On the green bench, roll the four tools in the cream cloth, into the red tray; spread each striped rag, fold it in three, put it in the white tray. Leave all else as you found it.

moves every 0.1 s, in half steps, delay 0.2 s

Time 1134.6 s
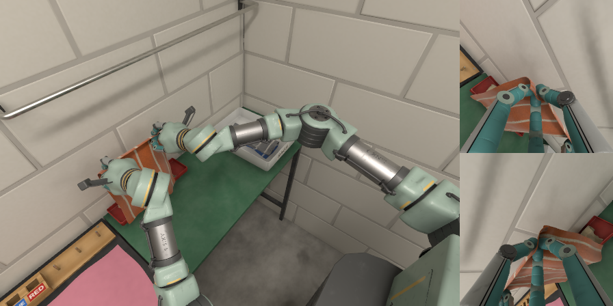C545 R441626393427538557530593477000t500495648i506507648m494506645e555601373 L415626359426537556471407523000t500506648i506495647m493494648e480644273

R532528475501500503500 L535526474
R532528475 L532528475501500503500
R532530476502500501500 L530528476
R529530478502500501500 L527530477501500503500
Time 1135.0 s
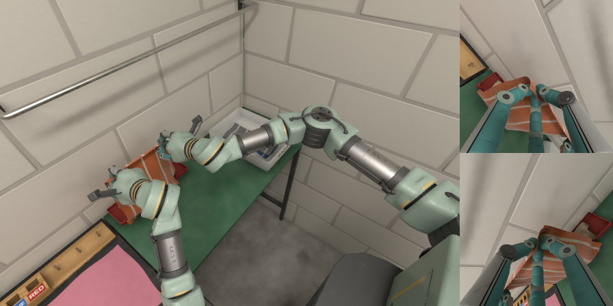C545 R447631389426536557528593478000t500495648i506507648m494506645e558604376 L421631355426536557471407522000t500506648i506495647m493494648e483652269

R529530478e511520509 L527530477
R528528479501500503500e511520509 L527530477
R529530478e508520508 L529530478502500501500e518540484
R529532478501500503500e508522506 L528530479e518538484
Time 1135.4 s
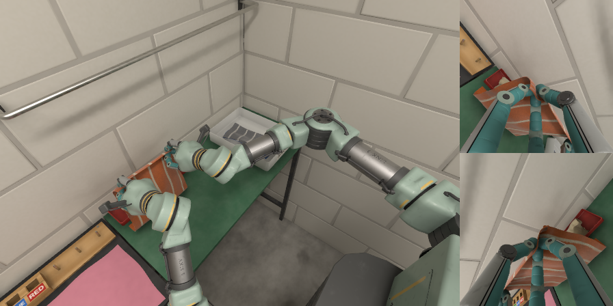C545 R451636386426535557528594479000t500495648i506507648m494506645e560607378 L425636352426535557472406522000t500506648i506495647m493494648e485660266

R528532479e507524505 L528532479502500501500e519540482
R526530479502500501500 L526530479501500503500e517536479
R526530479502500501500 L526530479501500503500
R527530477 L526530479
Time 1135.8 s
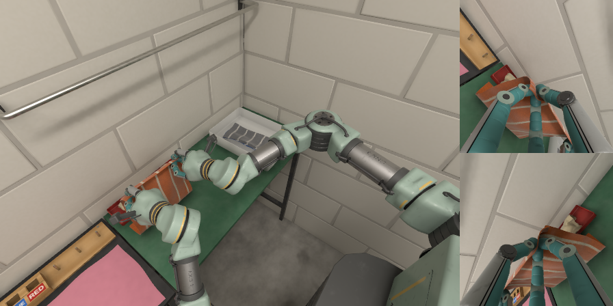C545 R456642382425534557527594479000t500495648i506507648m494506645e562611379 L430642348426534557473406521000t500506648i506495647m493494648e488667263

R527532477501500503500 L526530479502500501500
R526532479 L527530477501500503500
R528532479501500503500 L527532477
R528530479 L527530477501500503500
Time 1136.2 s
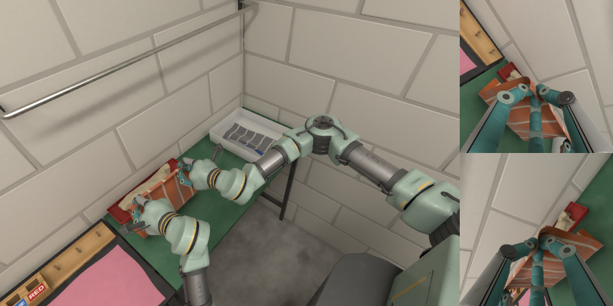C545 R460648379425533557526595480000t500495648i506507648m494506645e564616380 L434648345425533558474406520000t500506648i506495647m493494648e491673258

R529530478502500501500 L526530479
R526530479503500503500 L528532479502500501500
R526530479 L526530479504500502500
R526532479503500503500 L526532479503500503500
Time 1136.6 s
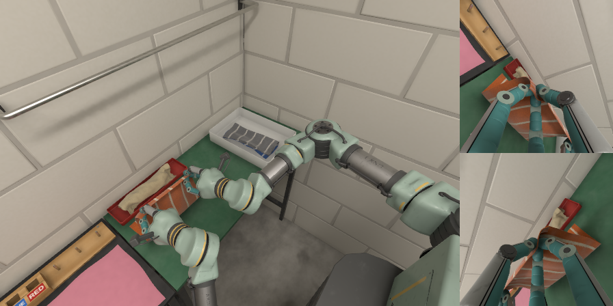C545 R465654375425531558525595481000t500495648i506507648m494507645e566621381 L438653342425532558475405520000t500506648i506495647m493494648e495678254

R528530479 L526532479
R529532478503500503500 L526530479501500503500
R528530479 L527530477503500503500
R526532479503500503500 L527530477
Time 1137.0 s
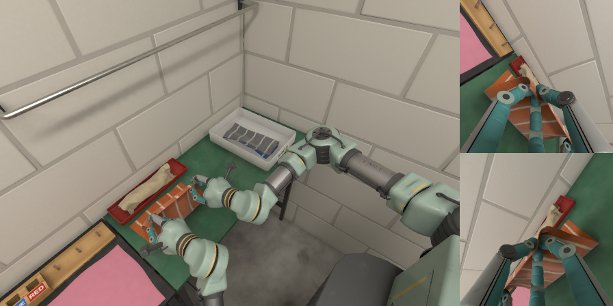C545 R469659372424529558523596483000t500495648i506507648m494507645e567626381 L443659338425530558477405518000t500506648i506495647m493494648e498683248

R526530479 L526532479503500503500
R527532477503500503500 L526530479
R526530479 L526532479503500503500
R528532479503500503500 L528530479
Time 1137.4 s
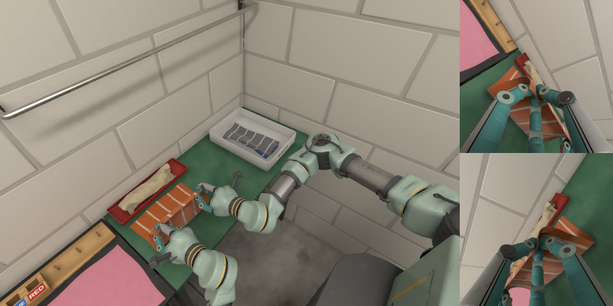C545 R474665369424527558522596484000t500495648i506507648m494507645e569633380 L447665335424528559478404517000t500506648i506495647m493494648e501688242

R528530479e505528493 L528532479503500503500
R528530479503500503500e505528493 L526530479
R526530479 L527530477503498503500
R527532477503500503500 L527530477503500503500
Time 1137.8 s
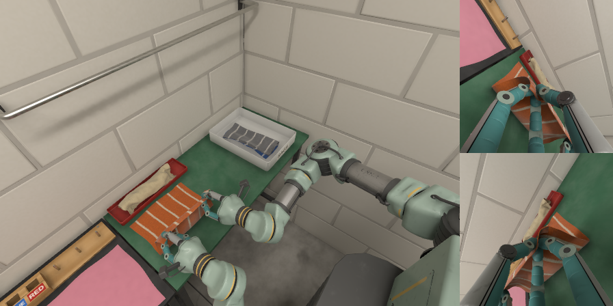C545 R479672365423525559520597485000t500495648i506507648m494507646e570638380 L452671331424525559480403515000t500506648i506495647m493494648e505692236

R527532477 L527532477503500503500
R529530478502500505500 L526530479503500503500
R528530479 L528530479503500503500
R528530479502500505500 L528530479503500503500
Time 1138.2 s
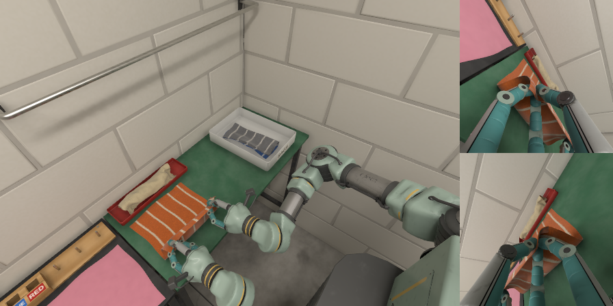C545 R483677362423523559518597487000t500495648i506507648m494507646e572644378 L456676328423523560482403514000t500506648i506495647m493494648e509695230

R528530479503500503500 L529530478503500503500e530516469
R529530478503500503500 L527530477503500503500
R527530477503500503500 L527530477502500505500
R527530477503500503500 L527530477
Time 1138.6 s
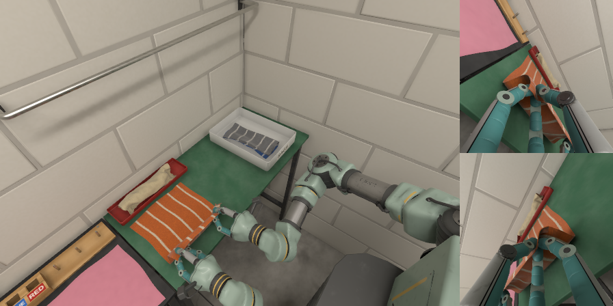C545 R487682358422520559516598488000t500495648i506507648m494507646e575651376 L461682324423520560484402512000t500506648i506495647m493494648e514698225

R526530479503500503500 L526532479501500503500
R526528480 L526528480
R525526482e507520490 L523526481502500501500
R519520486 L520520484
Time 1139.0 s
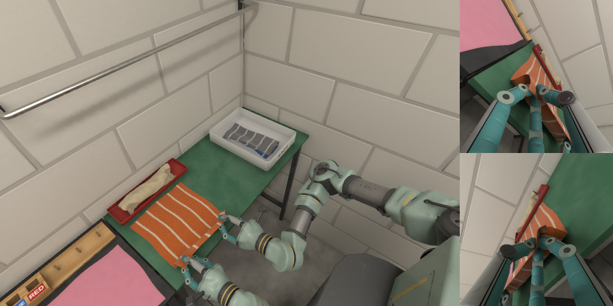C545 R492688354422518560514598489000t500495648i506507648m494507646e577657374 L466688320422518560485402511000t500506648i506495647m493494648e518699219

R515514489 L514516488
R509508493
hold
hold
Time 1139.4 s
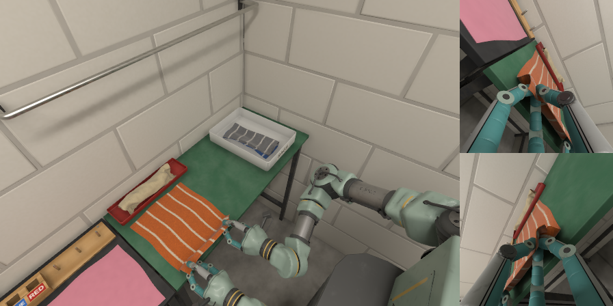C545 R494691353422518560514598489000t500495648i506507648m494507646e578659373 L468691319422518560486402511000t500506648i506495647m493494648e521700216

hold
hold
hold
R500496500
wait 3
R501498498
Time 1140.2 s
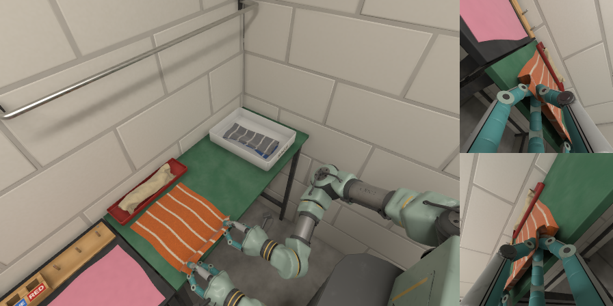C545 R494691353422518560514598489000t500495648i506507648m494507646e578659373 L468691319422518560486402511000t500506648i506495647m493494648e521700216

Le485496500
Le468490498
L503498497e458488496
R505502493501502503500 L507504494501500503500e471490492
R510508491 L510510491
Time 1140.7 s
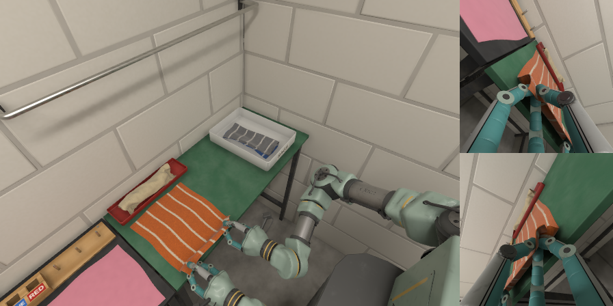C545 R494691353422518560514598489000t500495648i506507648m494507646e578659373 L468691319422518560486402511000t500506648i506495647m493494648e517699215

R514512488503500503500 L514514488503500503500
R514512488503500503500 L514514488503500503500
R513512490503500503500 L511512489503500503500
R510508491503502503500 L510508491503500503500
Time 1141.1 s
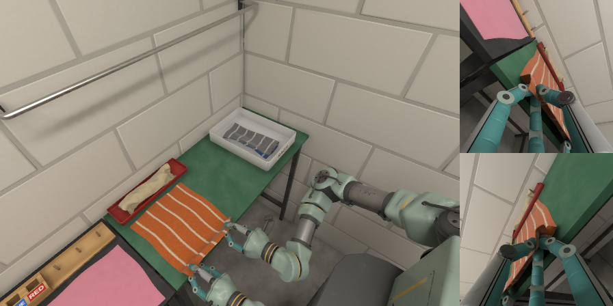C545 R496693351422516560513599490000t500495648i506507648m494507646e579662371 L470693317422516561487401510000t500506648i506495647m493494648e517699213

R507504494 L507506494e489496495
R504500495501500503500 L503502497501498503500e472490499
Rt500521488 L501498498i479514484m523515483e461486501
R503500497t500510493i487489489m509492492 L502498496t500490493i488509490m514510489e470490500
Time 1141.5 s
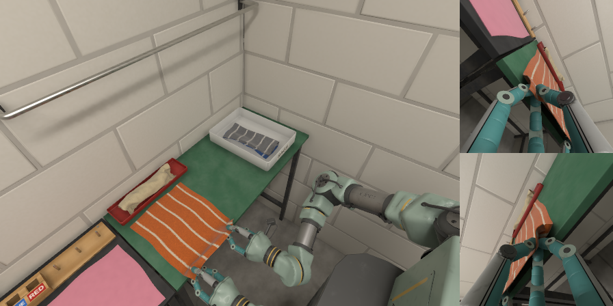C545 R497695350422514561511599492000t500495648i506507648m494507646e579664370 L471695316422514561489401508000t500506648i506495647m493494648e516698211

R503500497501500503500t500486498i508501497m490503499 L504500495t500513498i509497498m493497497
R506502496t500467500i525511499m475511501 L506500496502500501500t500526499i525487500m476488499
R506500496t500470499i529514500m472514502 L506500496501500503500t500531499i529485500m472485499
R506500496501500503500t500476499m478512502 L506500496503500503500t500524500i523487501m477487501
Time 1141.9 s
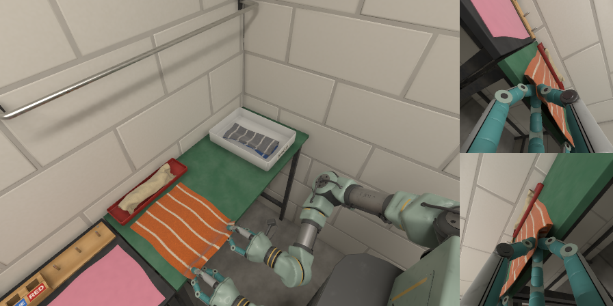C545 R497695350422513561510599492015t500483647i512508645m487508645e580665370 L471695316421513560490401508014t500516647i512493646m488493646e512697211

R504500495503500503500t500491499i511506500m490506500 L506500496t500511500i511494500m489494500
R504500495t500497500 L506502496t500503500i503498500
R504500495 L506502496501502503500
R506502496502500501500
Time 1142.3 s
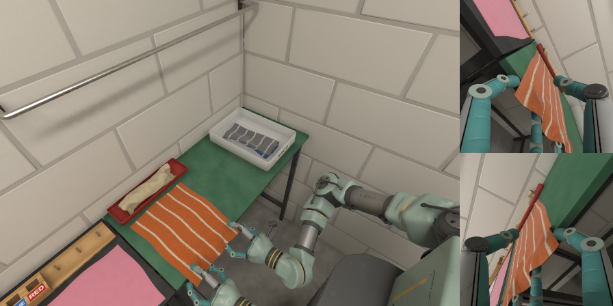C545 R498695349421511561508599493063t500461647i534520647m466520646e580666369 L472696315421511560491401507062t500539647i534480647m466481647e513697210

R506502496503500503500 L504502495503500503500
R504504495 L504504495
R504504495 L506506496503500503500e494496500
R504506495501500503500 L505506498e485494500
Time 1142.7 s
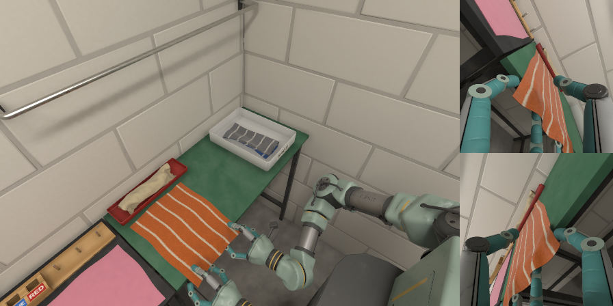C545 R499696349421509561507600494063t500461647i534520647m466520646e580667368 L473696315421510561492400506062t500539647i534480647m466481647e513697209

R504506495 L503506497501500503500e480492500
R504508495503500503500 L505506498501500503500e484494502
R504508495 L505506498e486494503
R504508495503500503500 L505508498503500503500e486494503
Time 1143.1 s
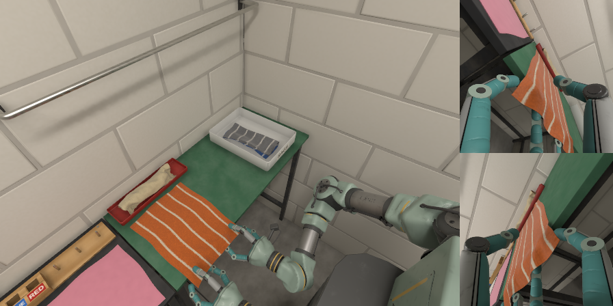C545 R499698348421508561506600495063t500461647i534520647m466520646e581668368 L473698315421508561494400505062t500539647i534480647m466481647e511696209

R503510497 L505510498503500503500e486494503
R503510497503500503500 L505510498503500503500e486494503
R505512498503500503500 L505510498503500503500e488494503
R505512498503500503500 L505512498503500503500e487494505
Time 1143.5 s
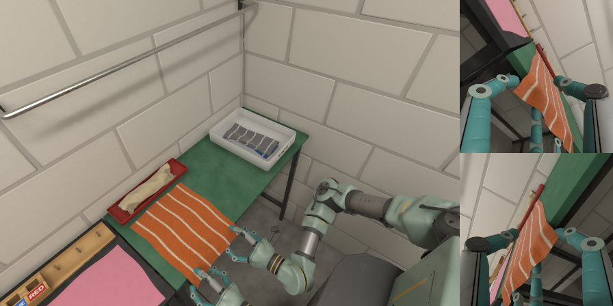C545 R500700348421505561504600497063t500461647i534520647m466520646e581669366 L474700314421505561496400503062t500539647i534480647m466481647e509695209

R505512498503500503500 L504514500503500503500e489494506
R503514497503500503500 L504514500503500503500e489496506
R503514499503500503500 L504514500503500503500e491496507
R503510499 L503508499e491498505
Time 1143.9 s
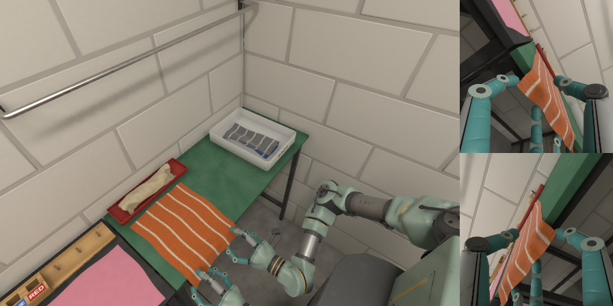C545 R500702348421503561502600498063t500461647i534520647m466520646e581671365 L475702314421503561498400502062t500539647i534480647m466481647e507695210

L503504499
hold
hold
hold
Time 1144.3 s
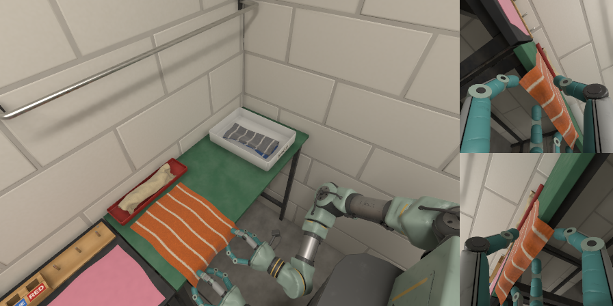C545 R500704348421502561501600499063t500461647i534520647m466520646e581672364 L475704314421502561499400501062t500539647i534480647m466481647e506694210

hold
hold
L500498500
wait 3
R501504498504500506500 L502504501504500506500
R501512498508500512500 L503510503508500512500
R501516498511498515500 L503514503511502515500
R500516500513498516500 L503514503513502516500
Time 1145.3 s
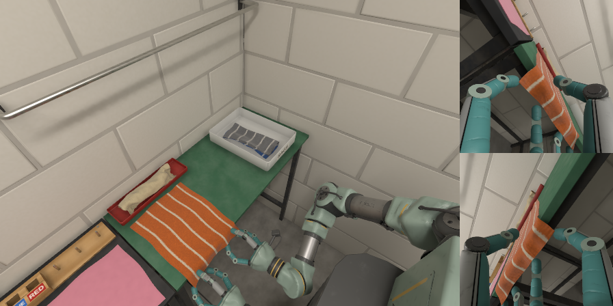C545 R500704348421500561500600500063t500461647i534520647m466520646e581673363 L475704315421500561500400500062t500539647i534480647m466481647e507695211

R500514500513498516500 L503512503513502516500
R500512500513498516500 L503512503513502516500
R500508500513498516500 L501508503513502516500
R500506500513498516500 L500506504511502515500
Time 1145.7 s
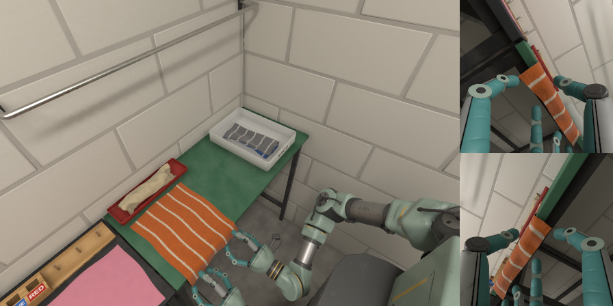C545 R500707348421486560489599508063t500461647i534520647m466520646e581676360 L475707316422486561511401492062t500539647i534480647m466481647e508696213

R497504501510498513500 L500504506510502513500
R495502502507498509500 L499502508507502509500
R492500503506498507500 L497500507506502507500
R491500505504498506500 L494500508504502506500
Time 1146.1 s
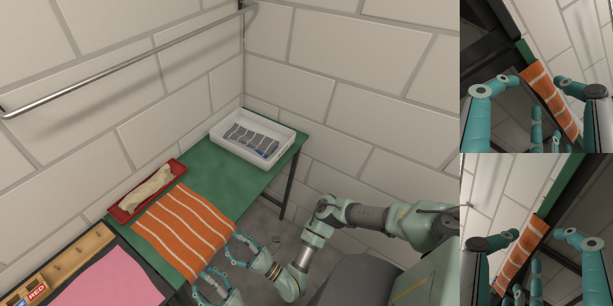C545 R499708348422477558481597514063t500461647i534520647m466520646e580679357 L475708317424477561518403486062t500539647i534480647m466481647e509696216

R490500504504498506500 L492498508504502506500
R490500504504500506500 L492498510504502506500
R490498502504500506500 L492498508505500504500
R494496504504500506500t500505500i496498500m503498500 L496498505505500504500t500495500i496502500m504502500
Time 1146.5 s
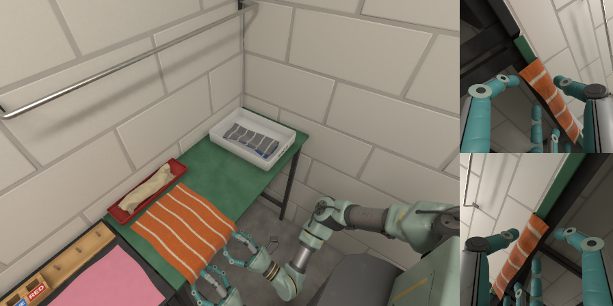C545 R497708349422472556477596517063t500461647i534520647m466520646e579679355 L474708318426472561522404483062t500539647i534480647m466481647e509696219

R498492504503498503500i495497500m504497500e490492502 L499494502i496503500m505503500
R502488501500498500500t500505500 L501488498t500495500i496503500
R504480500t500505500i495497500m504498500 L502482496498500499500t500495500i496503500m505503500
R507478499499500497500t500505500i495497500m504498500 L500478494t500495500i496502500m505503500
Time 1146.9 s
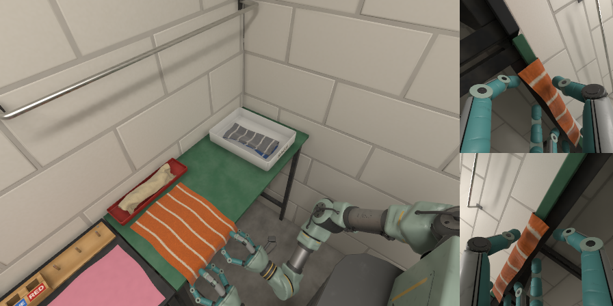C545 R497708350423469556475595518055t500465647i531518647m469518646e578679355 L473708319427470561524405481054t500535647i531482647m469482647e509696220

R506476500497502497500t500505500i495497500m504498500 L501476492497500497500t500495500i495502500
R506478500497502497500t500505500i495497500m504498500 L503478493497500497500t500495500i495502500m505503500
R509480499497502497500t500505500i495497500m504498500 L501480492498498495500t500495500i496503500m505503500
R511482500498502495500t500505500i495497500m504498500 L501482492497498497500t500495500i496503500m505503500
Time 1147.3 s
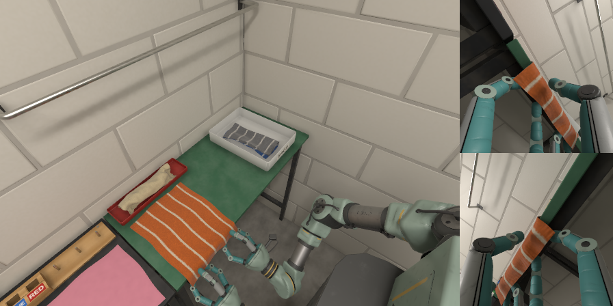C545 R497705350422471556476596517044t500471647i525515647m473516646e579677358 L473705318426471561522404482043t500529647i526485647m474485647e508695217

R508484501498502495500t500505500i495497500m504498500 L501484492498498495500t500495500i496503500m505503500
R506484502498502495500t500505500i495495499m504498500 L501484492495498496500t500495500i495502500m505503500
R506484502497502497500t500505500i495493499m504498500 L500486494496498494500t500495500i495502500m505503500
R506482502497502497500t500505500m504497500 L499486493495498496500t500495500i495502500m505503500
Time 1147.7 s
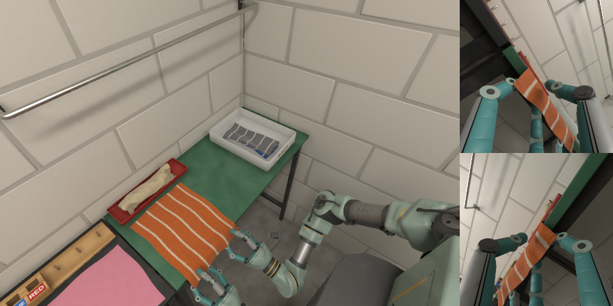C545 R499703350422475557480597515035t500477647i520517648m477514646e580675360 L473702317425474561520403484031t500523647i521488647m480489647e507695215

R505482504495502496500t500505500i496490499m504497500 L498488495496498494500t500495500i496503500m505503500
R503484503496502494500t500505500i496488499m504497500 L498488495496498494500t500495500i496503500m505503500
R503484503498502495500t500505500i496487499m504498500 L498490495496498494500t500495500i496503500m505503500
R501484503498502495500t500505500i496486499m504498500 L500490496496498494500t500495500i495503500m505503500
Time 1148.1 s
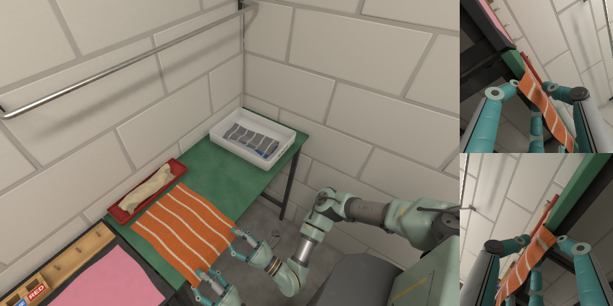C545 R499701351422479559483598512027t500483647i516521648m482511646e581674362 L472700316423479560517402487019t500517647i516490647m486492647e506695214

R501484503498502495500t500505500i496484498m504498500 L500490496496498494500t500495500i495503500m505503500
R500484504498500495500t500505500i496483498m504498500 L499490497496500494500t500495500i495503500m505503500
R500486504497500497500t500505500i495482498m504497500 L499492497495500496500t500495500i495503500m506503500
R498486504499500497500t500505500m504497500 L499492497495500496500t500495500i495503500m506503500
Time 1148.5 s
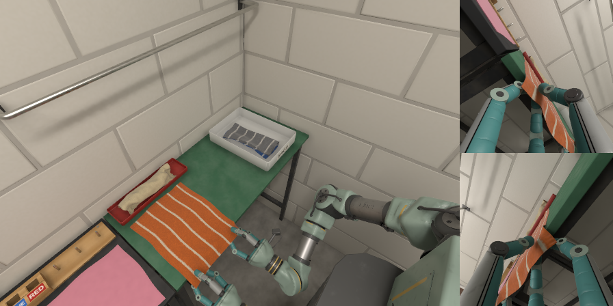C545 R500700351422484561487599509021t500489647i514524649m486508647e581673364 L472699316422483560513401490007t500511647i511494647m491495647e506694213

R499484502499500497500t500505500i496481498m504497500 L499492497496500494500t500494499i495503499m507504498
R497484501500500496500t500506500i500483498m505497500 L499492497496500494500t500492499i494504499m507505498
Rt500506499m505497499 Lt500497498i493504498m504503497
Rm506496499 Lt500492496i492505495m510507494
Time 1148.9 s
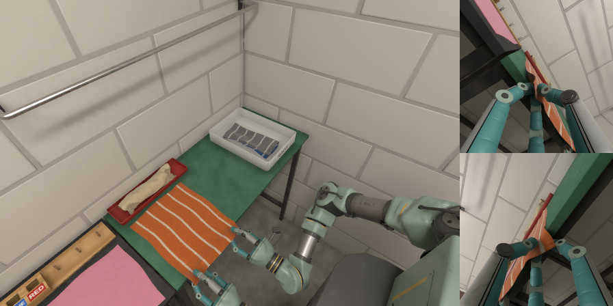C545 R500700352422489561491599506015t500494647i512525650m489506647e582671365 L472699316421488561510401493002t500509648i509495648m493495649e505694212

Rt500506497i494478495m506495496 Lt500485492i483510489m519512488
Rt500512493i485473490m514491491 L503496499500500500500t500479488i477513483m525516482
Rt500518489i478469484m521487485 Lt500478488i475515482m526516481
Rt500519488i476468482m523485483
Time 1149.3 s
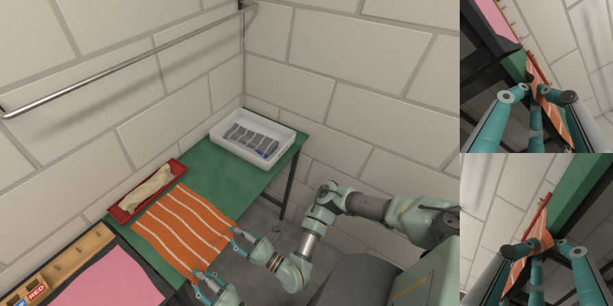C545 R500699352421491561492600506013t500496648i512525649m490507648e582671366 L471698316421489561509401494000t500508648i508495648m495495649e505694212

Rt500517489m522485484 Lt500479488
hold
L500496494m525517481
Ri483470484
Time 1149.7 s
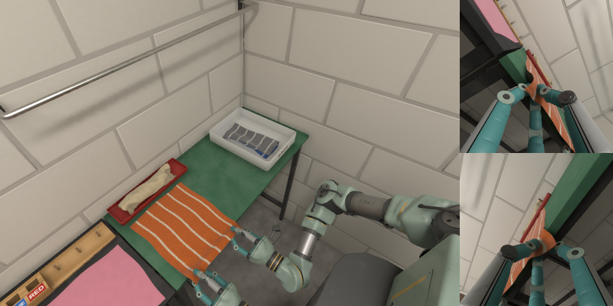C545 R500700353422491561493600506009t500498647i506523647m492508647e582671366 L472698316421489561509401494000t500507648i507495648m495495649e505694212

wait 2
R499490493 L500498496
R499494491
R500496489
R500498489
R502506490i490482490
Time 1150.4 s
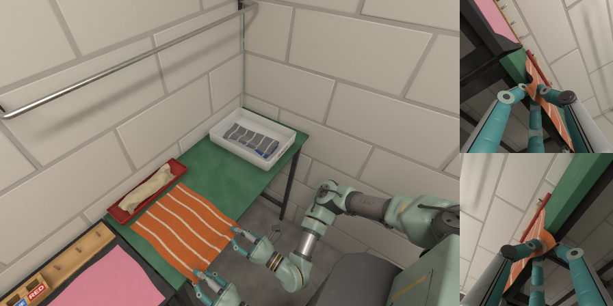C545 R500699352422489561492599507001t500498647i500512644m492508647e582671365 L472698316421489561509401494000t500507648i507495648m495495649e505694211

R503510493
R505508493
R505504493
R505502493
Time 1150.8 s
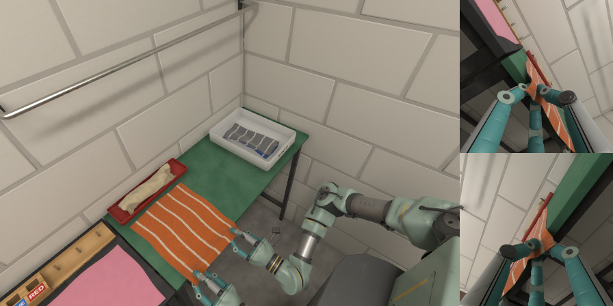C545 R500700351421489561491599507001t500497647i500511643m491507647e581672364 L471698315421489561509401494000t500507648i507495648m495495649e505694211

R505500493
R505498493
R502496494
R502492496
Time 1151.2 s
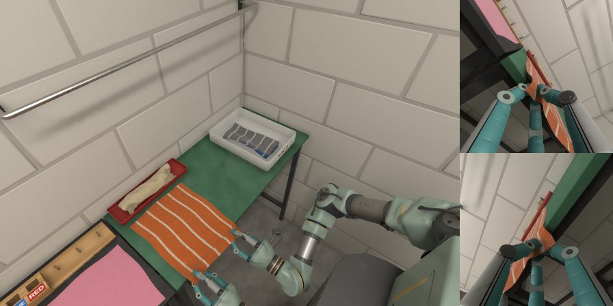C545 R500701350421489561491599507001t500497647i500511643m491506647e582673364 L471698316421489561509401494000t500507648i507495648m495495649e505694212

R501492498
R503490499
R503492499
R501492498
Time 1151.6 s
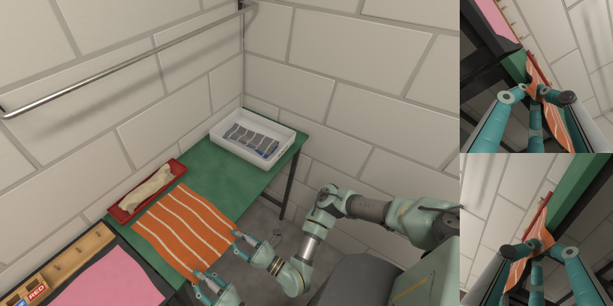C545 R500700349421489561492599507001t500497647i500511643m491506647e582673364 L471698316421489561509401494000t500507648i507495648m495495649e505694212

R501494498
R501494498
hold
hold
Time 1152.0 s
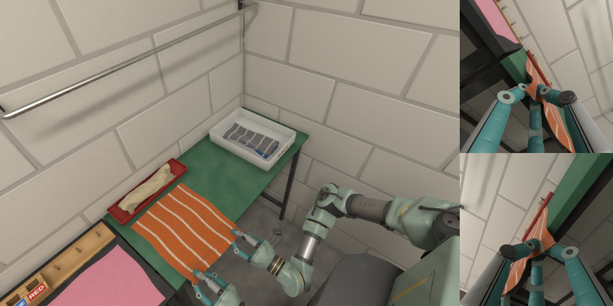C545 R500700349421489561492599507001t500497647i500511643m491506647e582672364 L471698316421489561509401494000t500507648i507495648m495495649e505694212

hold
R500492500498500499500 L503492499498500499500
R500486500e492486510 L507488499499500497500
R500476500495500496500 L510480498497500497500
R500470500496500494500 L512476497496500494500
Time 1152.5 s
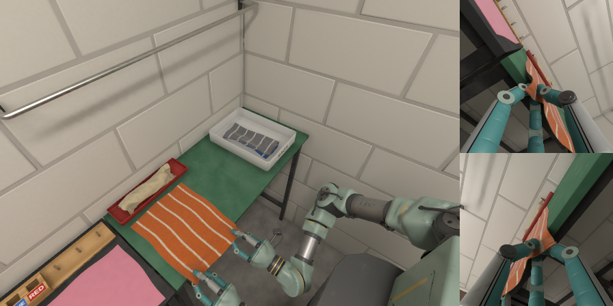C545 R500699349421490561492599506001t500497647i500511643m491506647e582672365 L472698316421490561508401494000t500507648i507495648m495495649e505694211

R499464502494500493500 L510468498494500493500
R497460503494500493500 L505464498495500491500
R497456503494500493500 L500460500495500491500
R497458503495500491500 L497458503494500493500e482492507
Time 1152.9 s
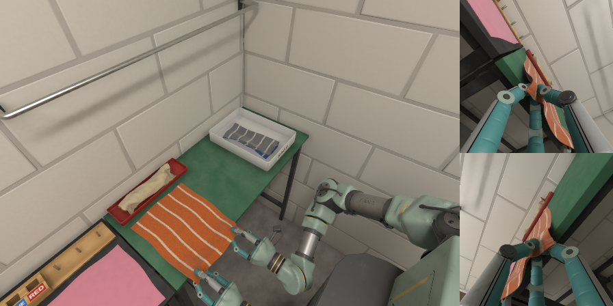C545 R500694350421494561495600503001t500497647i500511643m491506647e581668368 L473694315421494561505400497000t500507648i507495648m495495649e505694211

R497458503495500491500 L496458505494500493500
R497458503494500493500 L496456505494500493500
R497458503494500493500 L497456503494500493500
R497456501494500493500 L497456501494500493500
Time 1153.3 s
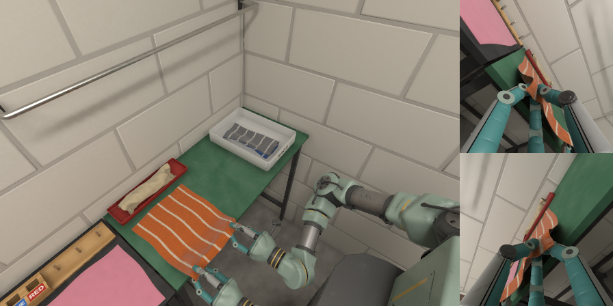C545 R499688350421500561500600500001t500497647i500511643m491506647e581664371 L472688316421500561500400500000t500507648i507495648m495495649e503693212

R497456501494500493500 L497458501494500493500
R497456501496500494500 L497458501496500494500
R499456502496500494500e492474514 L497456501496500494500
R499458502 L499458502496500494500
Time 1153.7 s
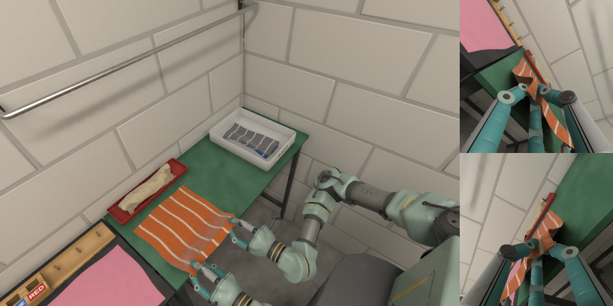C545 R498681351421506561504600496001t500497647i500511643m491506647e581661373 L472681316421506561496400504000t500507648i507495648m495495649e501692214

R500458500496500494500 L500458500496500494500
R500458500496500494500 L500458500496500494500
R500456500496500494500 L500456500496500494500
R500456500496500494500 L499456502496500494500
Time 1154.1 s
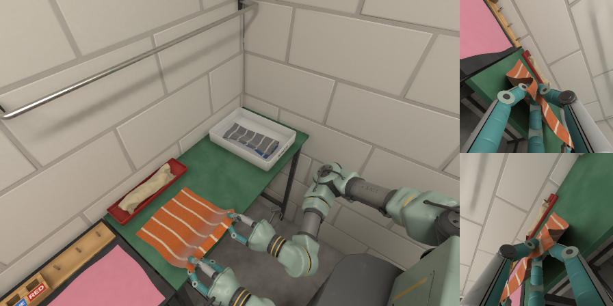C545 R498674351421510561508600494001t500497647i500511643m491506647e580657375 L471674317421510561492400506000t500507648i507495648m495495649e500692218

R498456499495500496500 L500456500496500494500
R498458499495500496500 L500456500495500496500
R500458500495500496500 L500456500495500496500
R500458500496500494500 L500458500495500496500
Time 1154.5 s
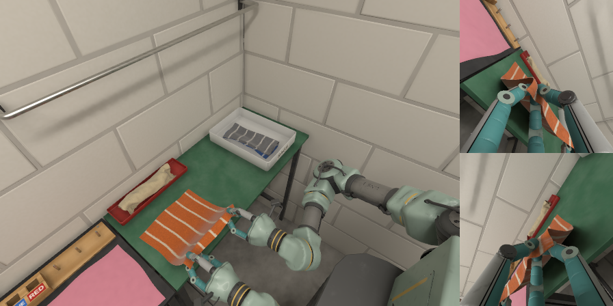C545 R498667352422514560511599491001t500496647i500511643m491506647e579655376 L471667317422514561488401509000t500507648i507495648m495495649e500691222

R501458498e490478509 L500458500498500495500
R501458498497500497500 L500458500497500497500
R501456498499500497500 L498456499497500497500
R500456500497500497500 L500458500
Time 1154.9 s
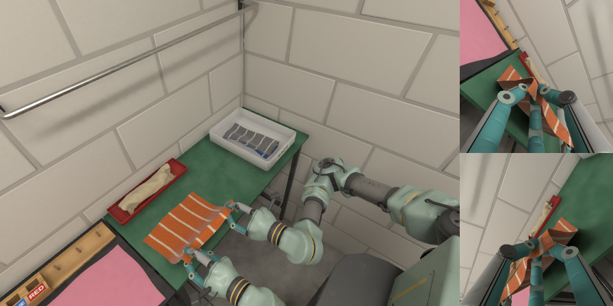C545 R497661352422518560514598489001t500496647i500511643m491506647e578652377 L471661317422518560486402511000t500507648i507495648m495495649e500691228

R500456500 L501458498497500497500
R500456500497500497500 L501458498
R501458498 L501456498499498497500
R501458498499500497500 L500458500499498497500
